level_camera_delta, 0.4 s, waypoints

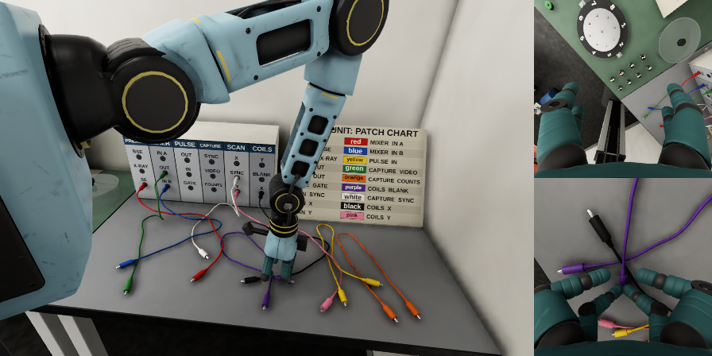R 43 498 445, 0 100 0, 30 0 95, 26, tips 19 -21 109, 19 21 109, -19 7 129, -19 -7 129. L -662 158 548, 0 100 0, 69 0 73, 112, tips 19 66 131, 19 -66 131, -19 -66 131, -19 66 131. Base. Camera 520, 1 48 88, 100 -3 0

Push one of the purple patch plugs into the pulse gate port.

R523501484500524500501t500500500i500499500m500494499r500506498 L501500500 B500500500
